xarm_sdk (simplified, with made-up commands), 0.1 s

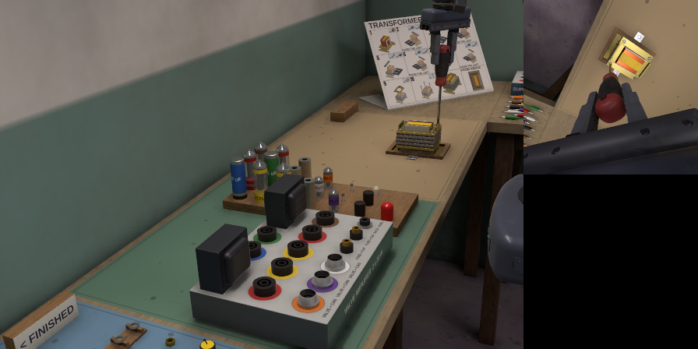R 365 -473 1035, 3 -2 -100, 68 73 1, 33. Base. Camera 98 1006 1329, 44 -82 -37, -89 -45 -7
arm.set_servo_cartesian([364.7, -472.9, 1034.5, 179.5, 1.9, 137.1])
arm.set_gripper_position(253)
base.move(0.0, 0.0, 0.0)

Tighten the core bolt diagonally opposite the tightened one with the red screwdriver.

arm.set_servo_cartesian([364.9, -473.8, 1038.3, 179.8, 1.5, 155.4])
arm.set_gripper_position(181)
base.move(0.0, -0.1, 0.0)
